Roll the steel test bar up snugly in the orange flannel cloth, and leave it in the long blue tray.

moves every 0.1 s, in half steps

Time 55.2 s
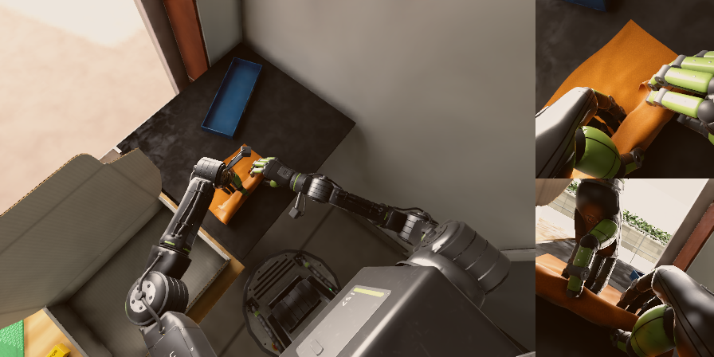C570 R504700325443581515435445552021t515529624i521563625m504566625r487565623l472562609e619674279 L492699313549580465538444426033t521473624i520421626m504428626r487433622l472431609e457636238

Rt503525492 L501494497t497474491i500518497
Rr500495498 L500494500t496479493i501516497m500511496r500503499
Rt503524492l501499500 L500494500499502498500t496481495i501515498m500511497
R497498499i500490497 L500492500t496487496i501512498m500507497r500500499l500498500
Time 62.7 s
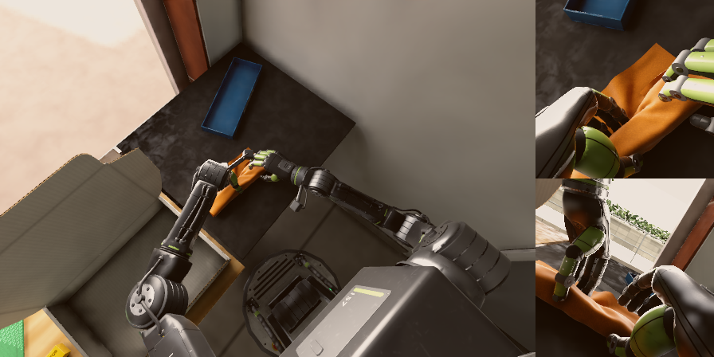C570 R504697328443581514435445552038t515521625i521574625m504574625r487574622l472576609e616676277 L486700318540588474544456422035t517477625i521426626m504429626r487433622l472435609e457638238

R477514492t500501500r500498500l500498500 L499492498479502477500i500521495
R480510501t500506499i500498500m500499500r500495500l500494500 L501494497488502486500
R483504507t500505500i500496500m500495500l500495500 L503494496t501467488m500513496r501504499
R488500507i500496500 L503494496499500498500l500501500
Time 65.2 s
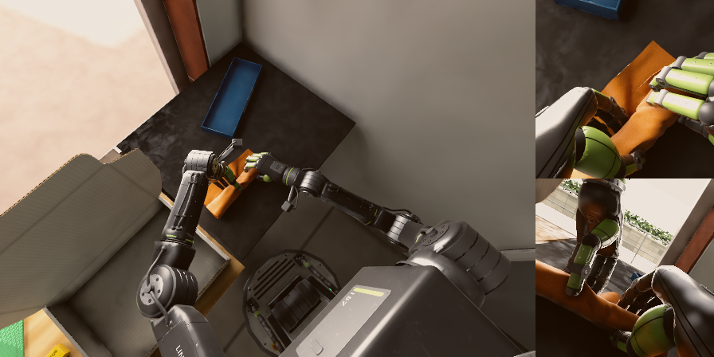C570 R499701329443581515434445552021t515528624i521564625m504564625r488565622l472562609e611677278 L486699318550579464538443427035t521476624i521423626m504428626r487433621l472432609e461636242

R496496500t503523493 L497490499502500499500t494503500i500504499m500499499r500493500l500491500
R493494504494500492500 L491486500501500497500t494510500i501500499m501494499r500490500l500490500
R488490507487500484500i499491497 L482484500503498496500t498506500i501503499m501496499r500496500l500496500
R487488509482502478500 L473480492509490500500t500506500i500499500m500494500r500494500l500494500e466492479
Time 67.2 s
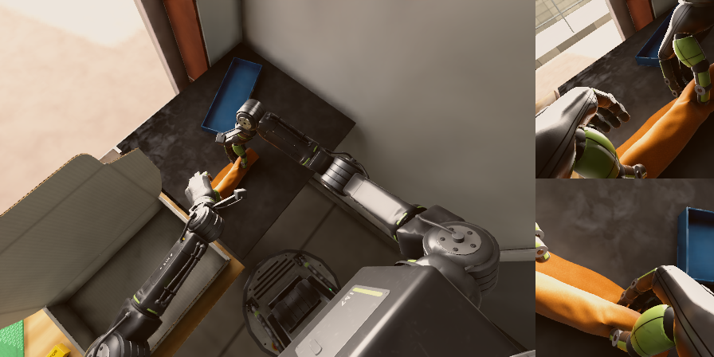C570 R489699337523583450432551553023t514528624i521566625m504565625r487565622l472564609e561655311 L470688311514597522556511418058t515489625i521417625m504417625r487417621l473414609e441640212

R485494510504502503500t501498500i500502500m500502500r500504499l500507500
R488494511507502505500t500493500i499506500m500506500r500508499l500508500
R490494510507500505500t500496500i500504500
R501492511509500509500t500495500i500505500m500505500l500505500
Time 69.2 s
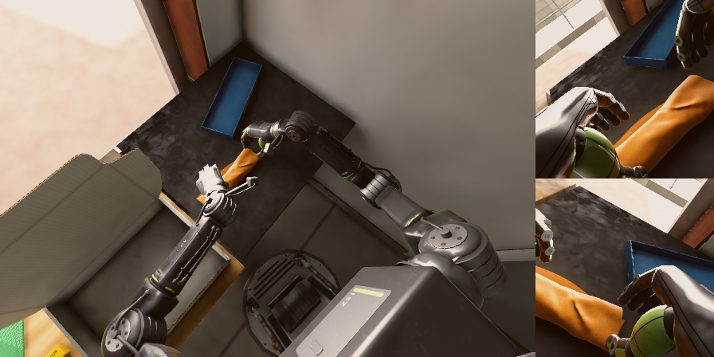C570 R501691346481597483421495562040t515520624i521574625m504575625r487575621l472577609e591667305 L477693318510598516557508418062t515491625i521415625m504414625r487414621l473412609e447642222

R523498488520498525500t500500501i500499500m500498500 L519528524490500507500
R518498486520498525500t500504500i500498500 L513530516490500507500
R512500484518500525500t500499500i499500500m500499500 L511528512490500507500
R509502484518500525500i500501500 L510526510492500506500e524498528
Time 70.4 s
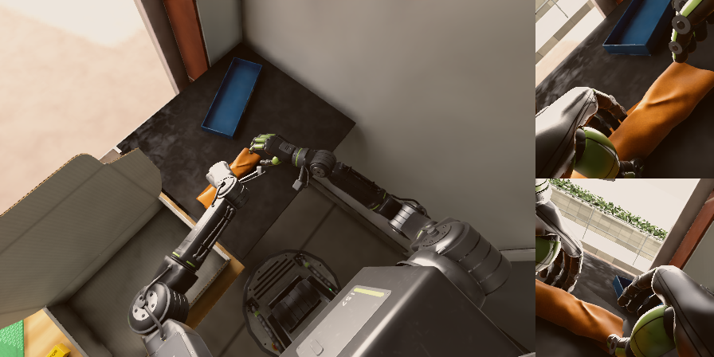C570 R504693341442581511434445552038t515520624i521573625m504574625r487574621l473576609e613674285 L480702323505600504556501417040t515479624i521423625m504425625r487427621l473425609e456643233

Lt502471492i499516497m500509498r500503500
Lt502473492i499518496m500508498r500503500l500503500
Li500519496m500508498r500503500
Lt502473492i500520496l500502500
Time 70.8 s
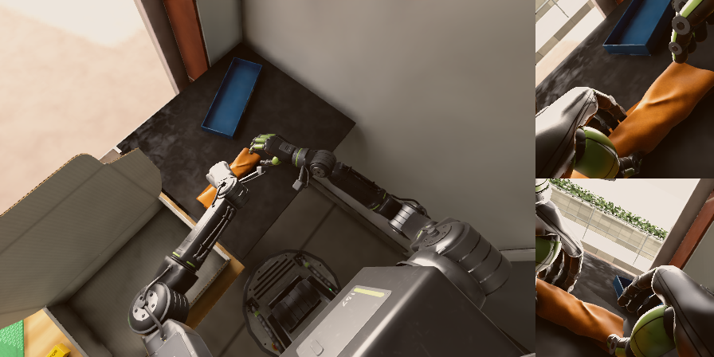C570 R504693340442581511434445552038t515520624i521573625m504574625r487574621l473576609e613674285 L480702323505600505556501417036t516476623i520423625m504427624r487431621l473428609e456643233

Lm500509498r500502500l500502500
Lt501472491i500521496r500502500l500502500
Lt501472491m501510498r500502500l500502500
hold
L501498497499500498500r500502500l500501500
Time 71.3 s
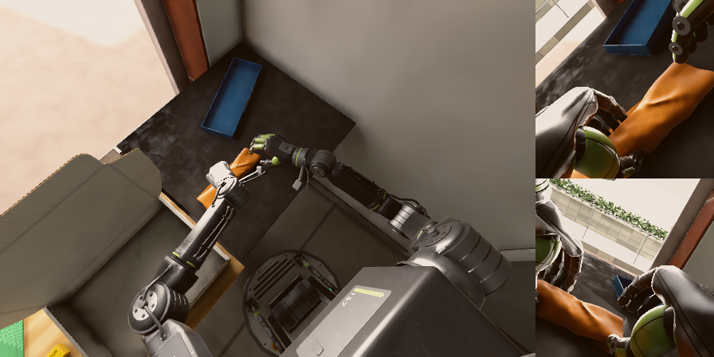C570 R504693341442581511434445552038t515520624i521573625m504574625r487574621l473576609e613674285 L480702323505600504557501418036t517476624i521424626m504428625r487432622l472431610e456643233

R498500492503500501500 L501498497494502492500t501471490i500522495l500501500
R494502485 L503496496487502484500
R490506478502500499500 L503494496482504478500
R487508475501502497500 L503494496479504473500
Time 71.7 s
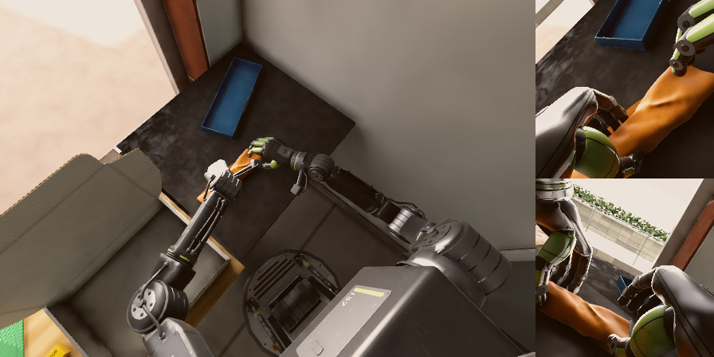C570 R503694338442581512434445551038t515520624i521573625m504574625r487574621l473576609e612675282 L480701323518598494554485417036t517476624i521424626m504428625r487432622l472432610e456641234

R486508474 L502492495476504472500m500511497r501503500l500501500
R486508474504502498500 L502492495476504472500
R484512474 L501492497476504472500t502470490
R480514479 L501492497476502472500
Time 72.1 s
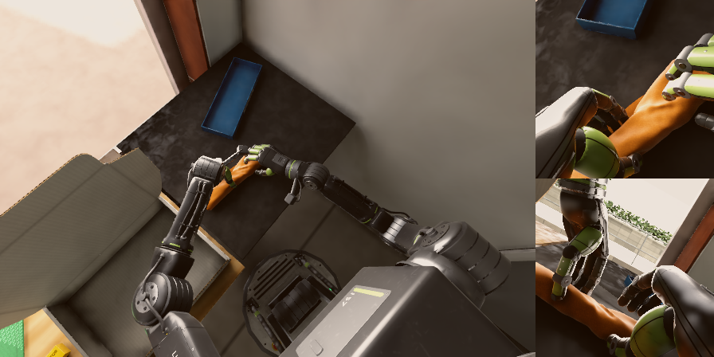C570 R499697332443581514434445551038t515520624i521573625m504574625r487574621l473576609e608679276 L481700322538590476546460421036t517477624i521425626m504428625r488432623l472432610e459639238

R477514487 L501494497477502474500
R478512493t500501500r500497500l500497500 L501494497479504477500e531476536
R480510501t501505500i500497500m500499500r500494500l500494500 L501494497487502484500
R483504507t500505500i500495500m500496500r500496500l500496500 Li499522495r500503499
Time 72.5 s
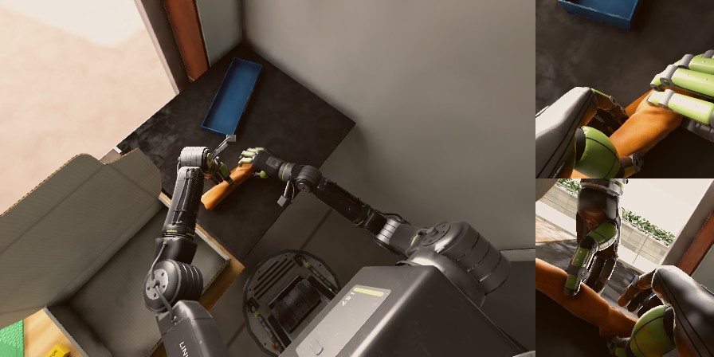C570 R495700332443581514434445551036t515521625i521571625m504573625r487570621l473572609e604680275 L481699322549580466539444426035t518476624i521424626m504428625r488432623l472432610e464635244

R488500507t500505500i500496500m500495500 Ll500501500
R493498504t500504499m500499500r500497500l500497500
R496500502t501514497i500495498m500498499r500496500l500496500 Lt500470490
Rt501521495i500491498m500497499l500496500
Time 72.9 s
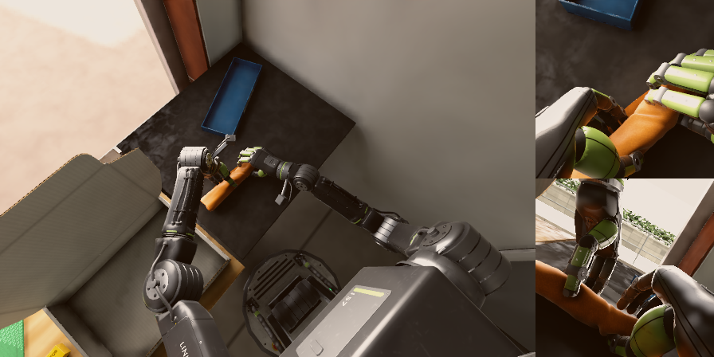C570 R494701333444581514434445551028t515525624i521566624m504570625r487566621l473568609e602680276 L481699322549580466539444426035t519475624i520423626m504428625r487433622l472433610e464635244

R497496499t501518496i500493498
Rt501518495i500494499m500497499r500499500
R499494498t502525492i499489497m500496499r500497500l500498500
Rt503527491i499488497m500495499
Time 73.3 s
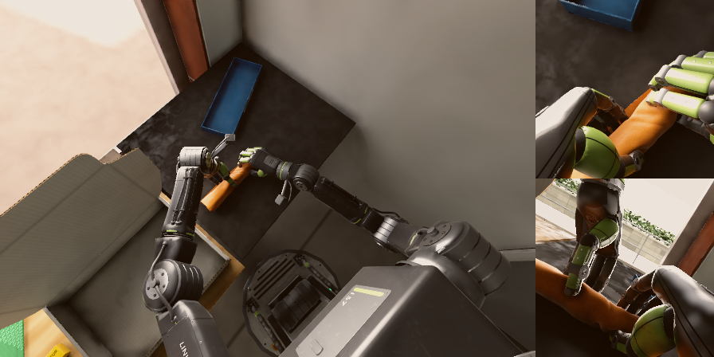C570 R494701333443581514434445551022t515528624i521565625m504566624r487566622l473566609e602680276 L481699322550580466539444427035t519475624i520423626m504428625r487433622l472433610e464635244

R499496498t503529489i499486496m500495499l500498500
Rt504530489i500485496m500494499r501496500l500498500
Rt504531488i500485495r501495500l500498500 L504498495500502500500
Ri500484495m501493498l500498500
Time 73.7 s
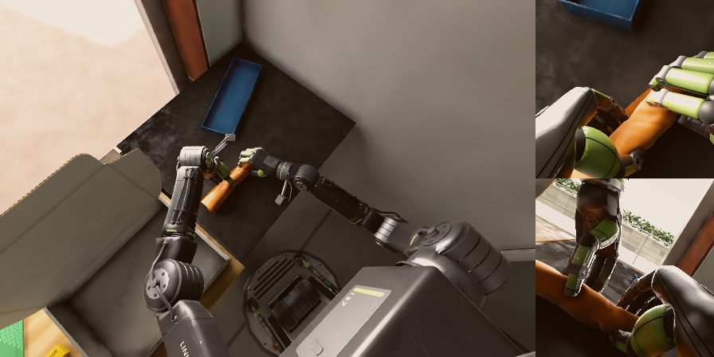C570 R494700333443581514434445551022t515528624i521564625m504565624r488565623l473564609e602680276 L481699322550580465539444427035t519475624i520423626m504428625r487433622l472433610e464635245

R499498498t503530489r500493498l500498500
Rt503529489i499486495m500494498
Rt503528490i499486496
Rt503527491i499487497
Ri500488497m500495499 L503496496
Rt503526492r501495498l500499500 L501494497t499474491i500522495
Rt503525492 Lt498478493i500520496m500509497e497486506
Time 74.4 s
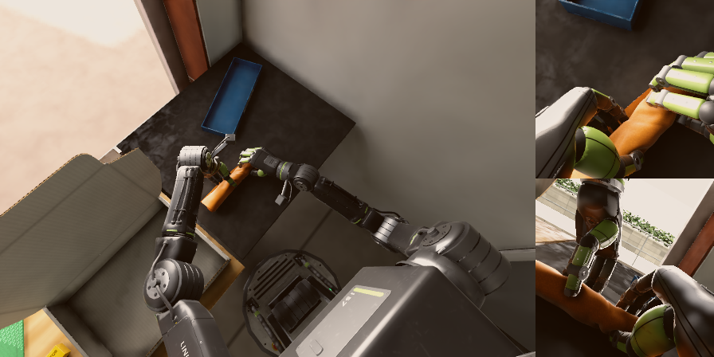C570 R494700333443581514434445551022t515527625i521563625m504564625r487564622l473562609e602680276 L481699322549580465539444427035t519475624i520423626m504428626r487433622l472433610e464635245

Rt502524493i499489497l500499500 L499492498499500498500t498481495i500518497m500508498
R497500499t502523493m500496499r500496499 L499490498t498487497i501514498m501505499r500499500l500497500
R496498502498502496500t502521494i499490497r500497499 L497488499t497499500i501507499m501500500r500494500l500492500
R491496505493502490500l500499500 L489484501502500499500t496508500i501501499m501495499r500490500l500488500
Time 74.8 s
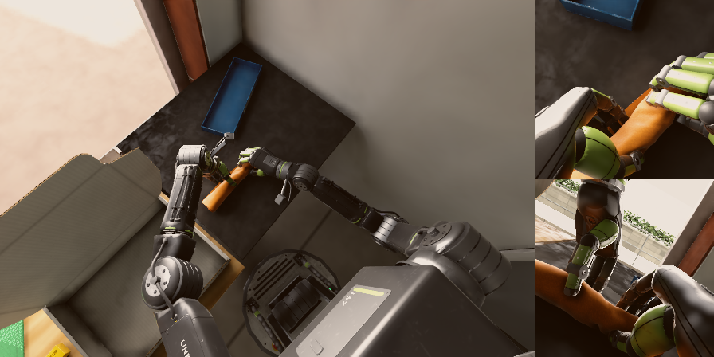C570 R493700333444581514434445551022t515527625i521563625m504564625r487564622l473561609e602680276 L481699322550579464538443427036t519475624i520422626m504427626r487431622l472430610e464633246

R488492507486500482500t502520494i500491497 L480478501504498498500t496509500m500496499e488486499
R487492509480500475500m501497499 L472474490510490502500t497511500i500501499m500494499r500493499l500492499e453490468
R487490509476500472500t502519495i500492498 L463472474517482507500t499507500i500498500m500495500r500495499l500494500
R489490508476502472500t502519495 L461472466523484508500i500496500r500496500
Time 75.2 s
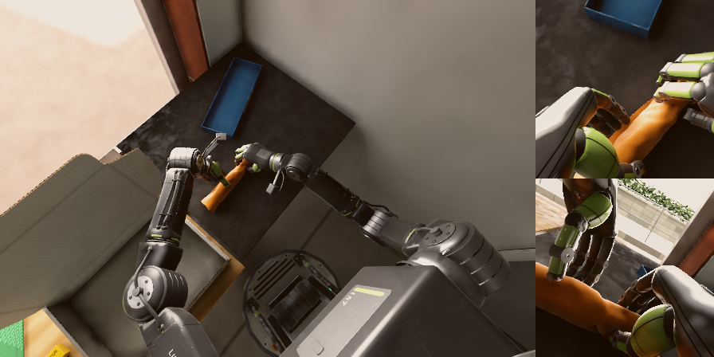C570 R491700335458591502426465557021t515528625i521563625m504564625r487564622l473560609e593679282 L476694321551582474544449426051t514486624i521422625m504420625r487421621l472418609e455631239

R489492506478502471500t502520495 L466474462525490509500t501503500i500496500m500498500r500496500l501497500
R490492507478500471500t502519495i499490497 L470474461527492513500
R489492508476500472500t502518495 L475476466528494514500m500498500
R489492508477500474500t502517495i499490497 L484484479526498520500m500499500l500499500
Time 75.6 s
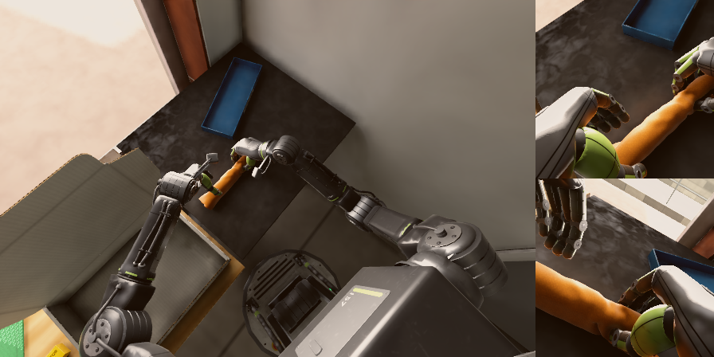C570 R489699336479597485421492561021t515528625i521564626m505564625r487564622l473560609e582675292 L468689314544590495554469421056t515489624i521418625m504418625r487417621l473415609e442632223

R487492509479500473500t502516495i500491497r500497499 L494494492525500525500m500499500
R487492509478500471500t502516496 L497498499523500526500
R487494509476500472500i500492498e448452551 L497498499523500526500t500501500i500499500r500499500
R489492508477502474500e449448550 L497498499526500527500
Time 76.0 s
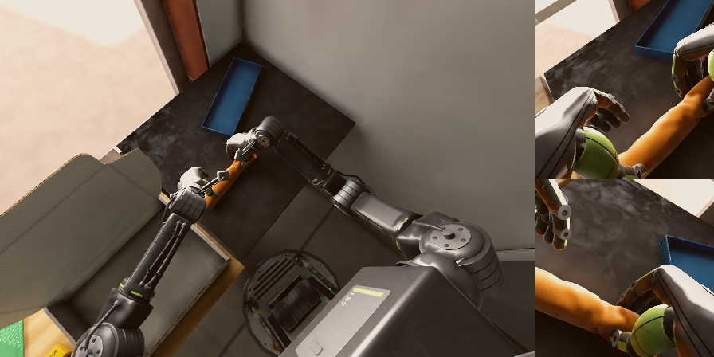C570 R487699338498596471422516560021t514527625i521563625m505564625r487564622l473560609e570667302 L466688314528596510557492418057t515489624i521418625m504417625r487417621l473414609e440634217

R490494510479502473500r501498499e448444546 L499498498523500526500
R489496508479500473500t502516496e447442540 L501498497515500515500
R490496507481500476500e445442532
R487498509485500481500t502512497i500495498m500498500r500499500l500502500
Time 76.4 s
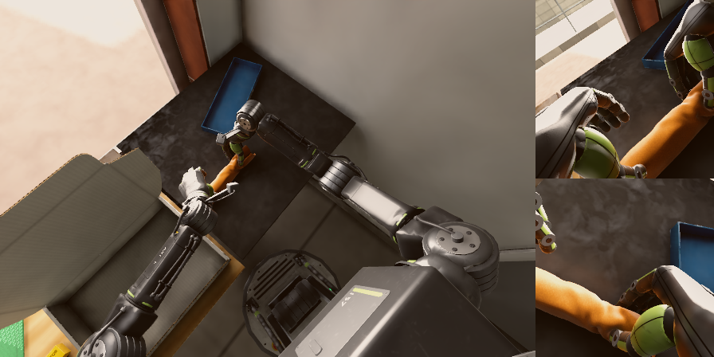C570 R485699339519587454429544555021t514528625i521563626m505564625r488565622l473560609e559655310 L465688314514596523557511418058t515490624i521417625m504417625r487416621l473414609e440637214

R483496511492500489500t501503498i500501499m499502500r500502500l500507500
R485496510t501497499i500506499m499505500r500505500l500508500
R487496509502502504500l500508500
R488494511506502506500t500492500i500507500m500506500r500506500l500509500
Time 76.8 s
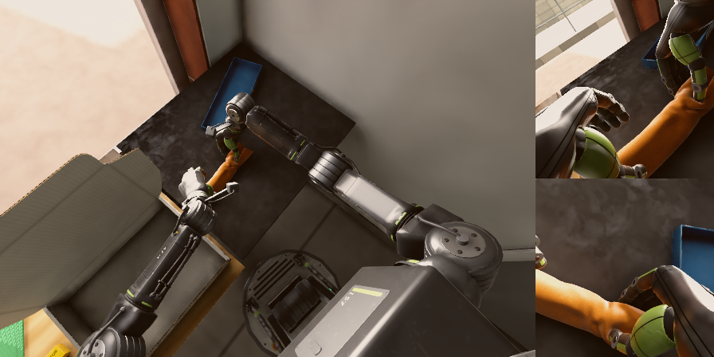C570 R482699342523584451431550553028t515526624i521569625m504570625r488570622l473568609e552648311 L465689315514596523557511418058t515490624i521417625m504417625r487416621l473414609e440637214

R490492510506500508500i500506500m501506499r500505500l500508500
R497490504510500510500i500504500m500504500r500503500
R506488499512500514500t500497500i500502500m500502500r500503500l500503500
R512486496513500516500r500501500
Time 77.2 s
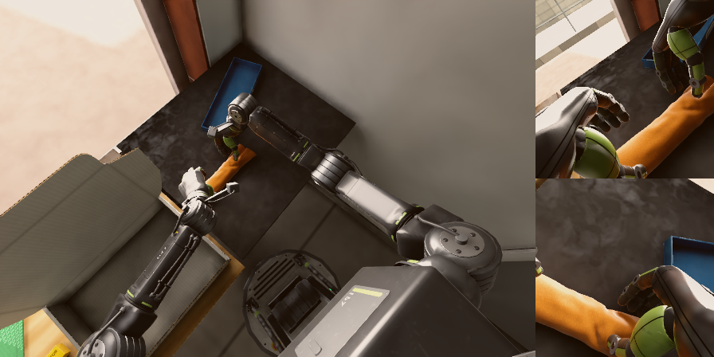C570 R480697344516589457428540556039t515520624i521574625m504574625r488574622l472576609e555651311 L465688314514596523557511418058t515490624i521417625m504417625r487416621l473414609e440637214

R512484496513500516500t500497500i500502500m500502500r500502500l500503500
R512484498512500514500
R510484497512500514500t500497500i500502500m500503500r500503500l500503500
R510486497512500514500
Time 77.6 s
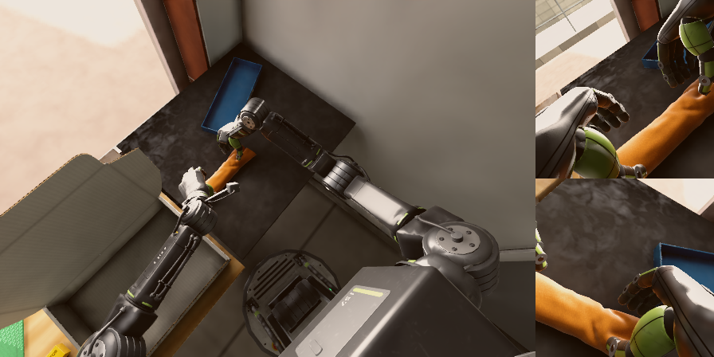C570 R482694344505594465424526559044t515517624i521576625m504576625r488576622l472579609e563658309 L465688314514596523557511418058t515490624i521417625m504417625r487416621l473414609e440636214

R509488495512500514500i500501500m500501500
R507490496507500510500
hold
R500498500
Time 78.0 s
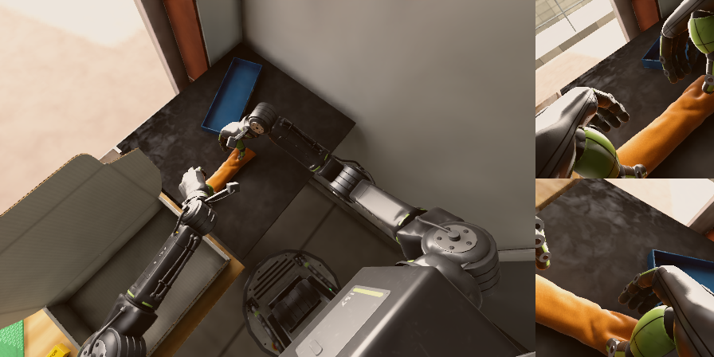C570 R483692344498596471422517560046t515516624i521577625m504578625r488578622l472580609e568661308 L465688314514596523557511418058t515490624i521417625m504417625r487416621l473414609e440636214

hold
hold
R503498494504498503500t500499500i500502500m500501500r500502500l500502500 L504500503504494498500
R506500490508496507500t500495500i500505500m500505500r500505500l500505500 L506502506506488494500i500499500m500499500l500499500
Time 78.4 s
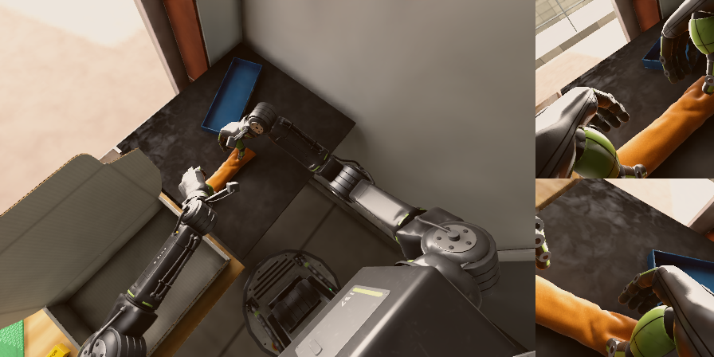C570 R483693344498596471422516560047t514516624i521577625m504578625r488578622l472580610e568661308 L465689315514596524558512420058t515490624i521417625m504417625r487416621l473414609e440637214

R509504486515496510500 L510508510511484492500
R512508484516494514500t501495500i500505500m500505500r500505500l500505500 L512512514515478490500t500501500r500499500e519530506
R510516485516494512500 L513522516516476487500m500499500
R508526489512496510500 L510530515514478488500
